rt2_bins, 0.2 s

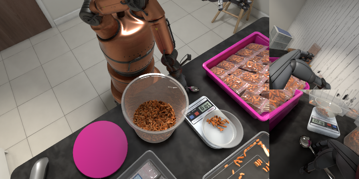R 525 61 24, -8 45 -89, 90 -35 -26, 41, tips 13 1 106, 20 82 106, 6 27 79, -10 57 104. L 536 190 450, 91 -40 -3, -40 -91 0, 81, tips 13 10 103, 18 -89 104, 3 -89 105, -11 -90 102. Camera 834 -379 866, -45 20 -87, 54 84 -9

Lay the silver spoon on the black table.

0 128 128 150 128 128 126 124 128 128 128 128 128 128 128 128 128 128 131 128 128 128 128 128 128 128 0 128 128 128 128 128 128 128 128 128 128 128 128
